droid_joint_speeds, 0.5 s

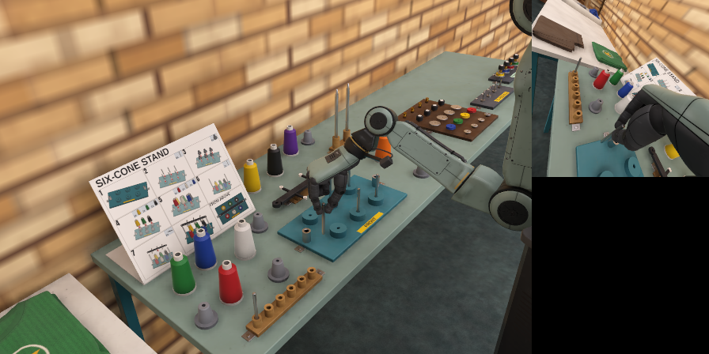R joints -29 -9 124 29 -83 -41, 362 288 972, 2 9 -100, 27 96 10, 0, tips 19 45 148, 22 67 150, 8 54 76, -13 52 67. Torso joints 774. Base. Camera -505 753 1667, 80 -29 -52, -38 -92 -7

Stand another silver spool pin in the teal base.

[0.50, 0.09, -0.20, 0.28, -0.21, -0.53, 1.00, 0.000, 0.000, 0.000, 0.000, 0.000, 0.000, 0.000, 0.000, 0.000, 0.000, 0.000, 0.000, 0.000, 0.000, 0.000, 0.000]
